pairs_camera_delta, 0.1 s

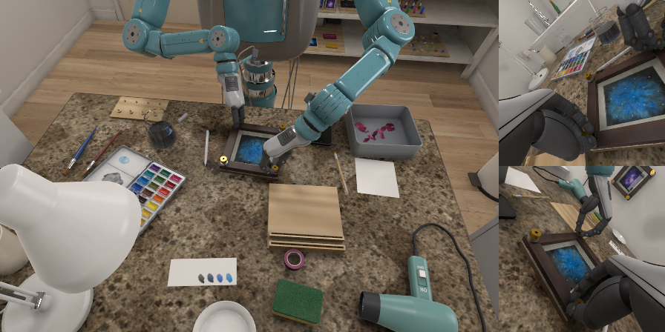R -37 -140 888, 0 60 80, 15 79 -60, 5, tips 19 37 123, 24 53 124, 7 60 126. L 71 0 782, 0 60 80, 95 -25 18, 5, tips 19 -39 124, 24 -57 125, 6 -61 125. Base. Camera 672, 0 -60 -80

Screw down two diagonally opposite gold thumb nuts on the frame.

R: position x=+0 y=+0 z=+0 rotation rx=+0.1 ry=+0.1 rz=+0.1 grip=-5 thumb thumb_x=+3 thumb_y=+27 thumb_z=-12 index index_x=-3 index_y=-10 index_z=-5 middle middle_x=-2 middle_y=-18 middle_z=-9 | L: position x=+0 y=+0 z=-1 rotation rx=+0.0 ry=+0.1 rz=+0.0 grip=-5 thumb thumb_x=-4 thumb_y=-27 thumb_z=-13 index index_x=-3 index_y=+13 index_z=-5 middle middle_x=+0 middle_y=+15 middle_z=-7 | base forward=+0 left=+0 turn_left=+0.0
